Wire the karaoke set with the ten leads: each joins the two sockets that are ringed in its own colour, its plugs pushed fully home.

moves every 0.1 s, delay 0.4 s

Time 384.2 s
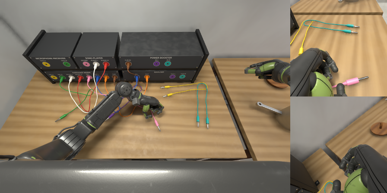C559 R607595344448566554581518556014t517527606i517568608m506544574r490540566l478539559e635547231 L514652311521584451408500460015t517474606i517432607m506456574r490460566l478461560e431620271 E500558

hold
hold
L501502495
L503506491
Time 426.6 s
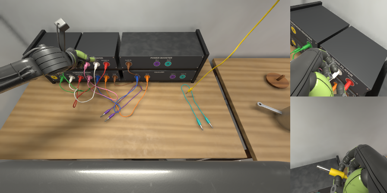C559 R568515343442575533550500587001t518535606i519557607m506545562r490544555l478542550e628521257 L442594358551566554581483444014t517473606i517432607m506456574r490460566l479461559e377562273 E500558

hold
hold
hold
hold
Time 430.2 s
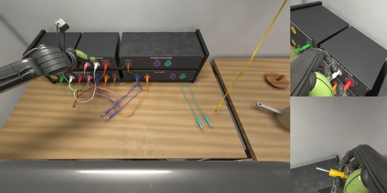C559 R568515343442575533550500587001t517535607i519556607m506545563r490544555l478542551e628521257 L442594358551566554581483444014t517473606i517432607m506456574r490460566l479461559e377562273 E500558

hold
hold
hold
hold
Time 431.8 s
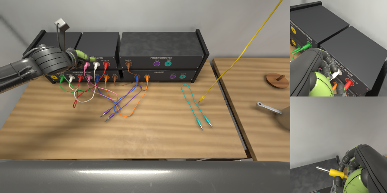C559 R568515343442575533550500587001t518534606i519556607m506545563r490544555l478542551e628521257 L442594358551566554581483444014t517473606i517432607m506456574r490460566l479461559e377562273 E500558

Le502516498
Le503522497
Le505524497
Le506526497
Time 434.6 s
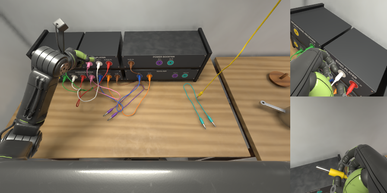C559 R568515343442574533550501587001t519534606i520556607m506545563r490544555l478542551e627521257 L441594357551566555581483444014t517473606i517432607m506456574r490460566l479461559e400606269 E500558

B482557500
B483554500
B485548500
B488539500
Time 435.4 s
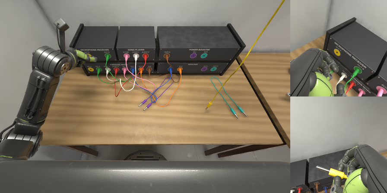C558 R569515343443575533550500587001t519534606i520556607m506545563r490544555l478542551e629521257 L443594358552566555581482444014t517473606i517432607m506456574r490460566l479461559e402606270 E500558

hold
hold
R494497498
hold
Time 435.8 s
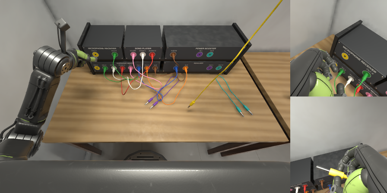C558 R569515343443575533550500587001t519534606i520556607m506545563r490544555l478542551e630522257 L443594358552566555581482444014t517473606i517432607m506456574r490460566l479461559e403606271 E500558

hold
hold
hold
R500499499
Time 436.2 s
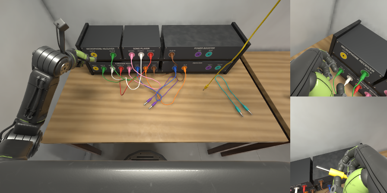C559 R568515343442574533550500587001t519534606i520556607m506545563r490544555l478542551e628521257 L442594358552566555581483444014t517473606i517432607m506456574r490460566l479461559e401606269 E500558

hold
hold
R495499495500498500500
R490499491500495500500t503516491
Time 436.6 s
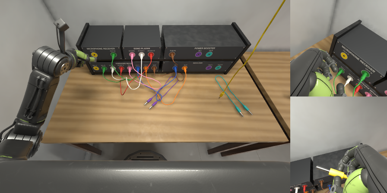C559 R568515343442574533550500587001t519534606i520556607m506545563r490544555l478542551e628521257 L442594358552566555581483444014t517473606i517432607m506456574r490460566l479461559e401606270 E500558

R484499485500492500500
R478499480500489500500
R473498477500487500500
R472498477500487500500
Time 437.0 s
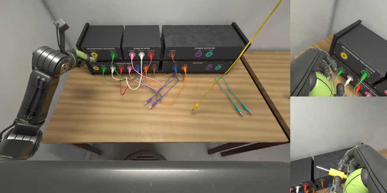C559 R567515342441574532548500588001t519534606i520556607m506545563r490544555l478542551e628521257 L442594358552566555581483444014t517473606i517432607m506456574r490460566l479461559e401606270 E500558

R472499477500486500500
R472499476500486500500 L499499499
R472499476500486500500
R472499476500486501500e498495500
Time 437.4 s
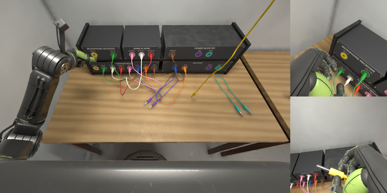C559 R557515333437575522533500594001t519535606i520556607m506545563r490544555l478542551e628522256 L442594358552566555581483444014t517473606i517432607m506456574r490460566l479461559e401606270 E500558

R472499477500486501500
R472499477500487500500t502517491i502485490r500499500
R472499477500487500500t502515492i502486491
R473502478500487500500
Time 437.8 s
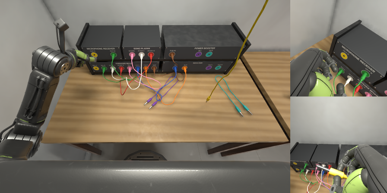C559 R545515323434575508512500599001t519535606i520556607m506545563r490544555l478542551e628522257 L442594358552566555581483444014t517473606i517432607m506456574r490460566l479461559e401606270 E500558

R473512482500488500500
R473524486500489499500
R473539493501492498500e497501509
R473550498501494498500t502517491i503485491e496501511
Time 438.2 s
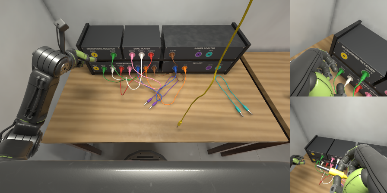C559 R533515312433574495492500600001t520535606i519556607m506545563r490543556l478542551e626519258 L442594358552566555581483444014t517473606i517432607m506456574r490460566l479461559e401606270 E500558

R474554499501494498500e494502516
R474556500501494497500t502520488i504483488e491501522
R474556500501494497500t503523485i505480485e487499526
R474556500501494497500t503525483i506478482e483499531
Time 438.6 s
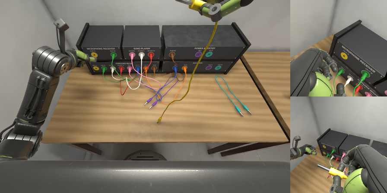C559 R522526308436576486479500598001t520535606i519556607m506545563r490543556l478542551e625519262 L442594358552566555581483444014t517473606i517432607m506456574r490460566l479461559e401606270 E500558

R474557500502495498500t503527481i506475480e479503536
R474557501502495498500t503529478i507474477e475509541
R474556501502495497500
R474556501502495497500i507473477
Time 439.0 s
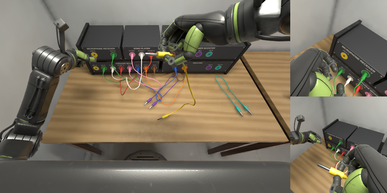C559 R509554308442579480468500595000t520535606i519556607m506545563r490543556l478542551e621519271 L442594358552566555581483444014t517473606i517432607m506456574r490460566l479461559e401606270 E500558

R474557502502495497500
R474557502502495497500
R474557502502495497500e468543531
R474557502502495498500e468543525
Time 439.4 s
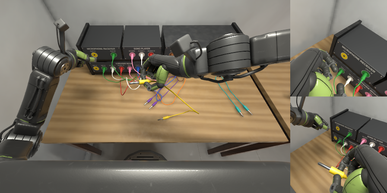C559 R498580308447581477460500591000t521537605i519557607m506545563r490543556l478542551e611523289 L442594358552566555581483444014t517473606i517432607m506456574r490460566l479461559e401606269 E500558

R475557502502495498500e468545519 Le500500500
R475557502502495497500e467545514
R475558501502495497500e470553507
R475556502502494498500e471550502
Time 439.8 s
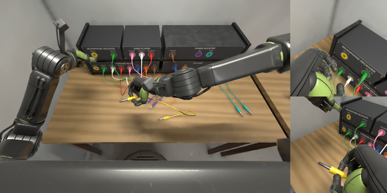C559 R486605308453584473451500587000t521537605i519557607m506545563r490543556l478542551e597541305 L442594358552566555581483444014t517473606i517432607m506456574r490460566l479461559e401606269 E500558

R476556502502494498500e473551496
R477554502503495498500e474549492
R483547501502497498500e479542489
R490538501502498498500t501527480i507472476e485533489
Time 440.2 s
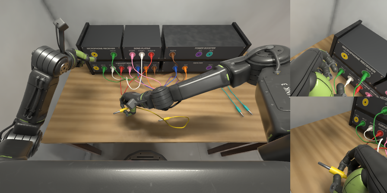C559 R475630308458586471444500583000t521537605i519557607m506545563r490543556l478542551e583561311 L442594358552566555581483444014t517473606i517432607m506456574r490460566l479461559e401606269 E500558

R496527501
R499518501t501526481i507473477e497517492
R501510500t501524484i506475480e500513492
R501505500t501520488i505478484m500501498r500501499l500501499e502509494
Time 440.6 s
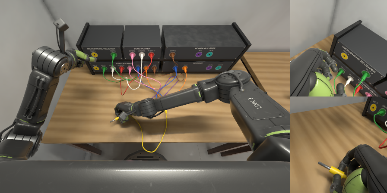C559 R466653308463588470438501578000t521537605i519557607m506545563r490543556l478542551e572581308 L442594358552566555581483444014t517473606i517432607m506456574r490460566l479461559e401606269 E500558

R501501500t500516491i504481487r500501498l500501498
Rt500512493i504485490
Ri503485490m500500501r499500500l501500500
hold
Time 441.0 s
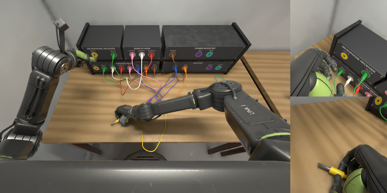C559 R465660309463588471438500578000t520537605i519557607m506545563r490543556l478542551e570589305 L443594358552566555581483444014t517473606i517432607m506456574r490460566l479461559e401606269 E500558

hold
hold
R502499500
hold
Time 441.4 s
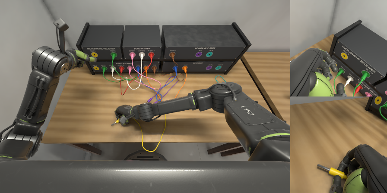C559 R465661309463588471438500578001t519535606i519556607m506546561r490544554l478543550e570590304 L442594358552566555581482444014t517473606i517432607m506456574r490460566l479461559e401606269 E500558

hold
hold
Rt500507497i501492496
Rt500501500i500499500
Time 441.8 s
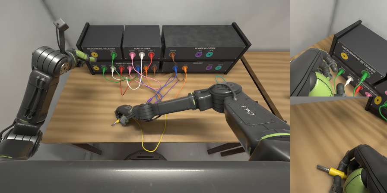C559 R465661309463588471438500578001t519535606i519556607m506546562r489544555l478543550e570590304 L442594358552566555581483444014t517473606i517432607m506456574r490460566l479461559e401606269 E500558

Rt500498500i500502500
Rt500496500i500504500
Rt499491500i499510499m500499503r500499502l500499502
R501499499t498490501i498511500m500498507r501498506
Rt498496500i498508500m500498507r500498504l501498504
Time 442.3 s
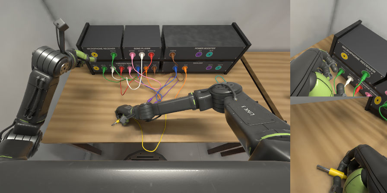C559 R465661309463588471438500578002t519534606i519557607m506546562r489544555l478543550e570590304 L442594358552566555581483444014t517473606i517432607m506456574r490460566l479461559e401606269 E500558

Ri499502501m500499507r500498506l501498506
Rm500500506r500500504l501499503
Rt499503499i500497499r500499505l501499505
Rt500506498i501494498m500500499r501500500l501500500
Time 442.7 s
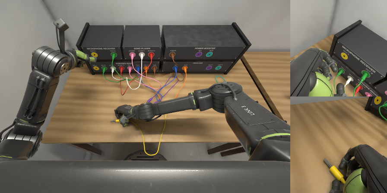C559 R465660309463588471438500578016t518525607i518568607m506544567r490542558l477542552e570590304 L442594358552566555581482444014t517473606i517432607m506456574r490460566l479461559e401606269 E500558

Rt501504499i501496499m500500497r500500497l500501498
R501499499t500499501i500501501m500500501r500500502l500500502
R501497499m500500502r500500502l500499503
R501493500i499503501m500500503
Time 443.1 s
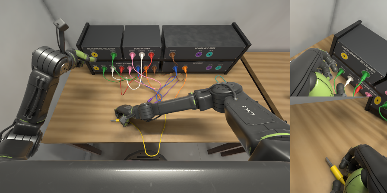C559 R465660309463588471438500578014t517527606i517567607m506544573r490541564l479540557e570590304 L442594358552566555581483444014t517473606i517432607m506456574r490460566l479461559e401606269 E500558

R502489501r500500502
R505485503t500499500
R509483505
R510485506499499500500
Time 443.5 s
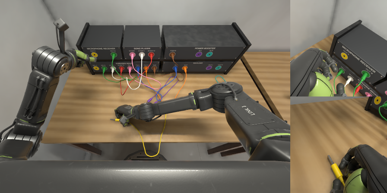C559 R465660309463588471438500578013t517527606i518567608m506543573r490541565l478539559e570590304 L442594358552566555581482444014t517473606i517432607m506456574r490460566l479461559e401606269 E500558

R509490505
R505494503
hold
hold
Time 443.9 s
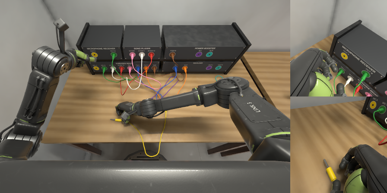C559 R468654311463588471438500578014t517526606i517567608m506543574r490540566l478539559e573586306 L442594358552566555581482444014t517473606i517432607m506456574r490460566l479461559e401606269 E500558

R501499499
hold
R504495500500502501500
R510490501500504501500
R521482503499508501500
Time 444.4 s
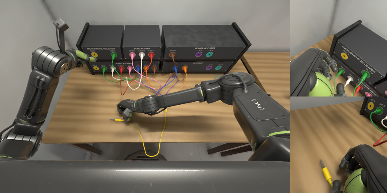C559 R470652313464588470437501578014t517526606i517567608m506543574r490540566l478539559e575582307 L442594358552566555581482444014t517473606i517432607m506456574r490460566l479461559e401606269 E500558

R533472505498513502500
R543469507497517503500
R550471508496518503500
R554474509496519503500
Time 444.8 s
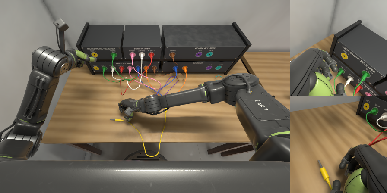C559 R472649313462588471441500581014t517526606i517567608m506543574r490540566l478539559e578582306 L442594358552566555581482444014t517473606i517432607m506456574r490460566l479461559e401606269 E500558

R555477509497519503500
R556480509497519503500e545483466
R556480510497518504500e541478465
R556479510498518504500
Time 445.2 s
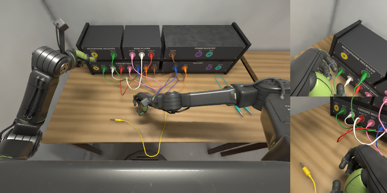C559 R491637318452585478463503593014t517526606i517567608m506543574r490540566l478539559e596579299 L442594358552566555581483444014t517473606i517432607m506456574r490460566l479461559e401606269 E500558

R556480510498519504500
R556480510499519504500
R556480510499519504500
R556479509499519504500
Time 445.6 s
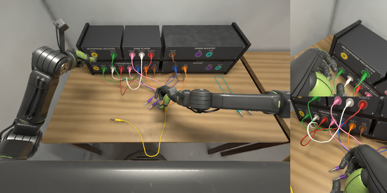C559 R516628323442581490491506599014t517526606i517567608m506543574r490540566l478539559e616572284 L442594358552566555581483444014t517473606i517432607m506456574r490460566l479461559e401606269 E500558

R556479510499519504500
R555480510499519504500
R555480510499519505500
R556479510500519505500
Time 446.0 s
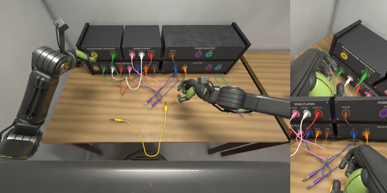C559 R541619329437577506520508598014t517526606i517567608m506543574r490540566l478539559e629563265 L442594358552566555581483444014t517473606i517432607m506456574r490460566l479461559e401606270 E500558

R556479510501519504500
R555479510501519504500
R555479510501519504500
R553479510501518504500
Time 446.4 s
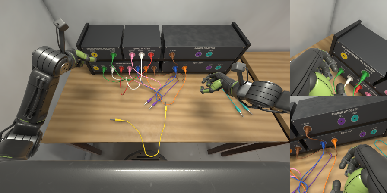C559 R566610334436573524546512588014t517526606i517567608m506543574r490540566l478539559e635554248 L442594358552566555581483444014t517473606i517432607m506456574r490460566l479461559e401606270 E500558

R550480509501517504500e500498487
R542483507501515503500
R529487505501510502500
R516492503501506501500
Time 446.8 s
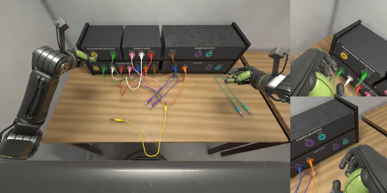C559 R591601340441568542568515571014t517526606i517567608m506543574r490540566l478539559e635548236 L442594358552566555581483444014t517473606i517432607m506456574r490460566l479461559e401606270 E500558

hold
R499498499500501499500
hold
R499498499
